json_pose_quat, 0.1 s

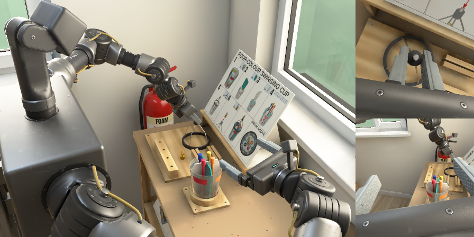R 474 -138 367, -14 99 -7, 98 15 14, 110. L 645 423 110, 58 3 -81, 4 -100 0, 20. Base. Camera 0 -780 947, 36 77 -52, 90 -43 -2
{"right": {"position": [0.474, -0.138, 0.367], "rotation": [0.483, -0.440, -0.584, -0.481], "gripper": 0.110}, "left": {"position": [0.645, 0.423, 0.110], "rotation": [0.008, -0.952, -0.019, -0.306], "gripper": 0.020}, "base": [0.000, 0.000, 0.000]}

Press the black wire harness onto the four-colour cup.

{"left": {"position": [0.645, 0.424, 0.134], "gripper": 0.000}}
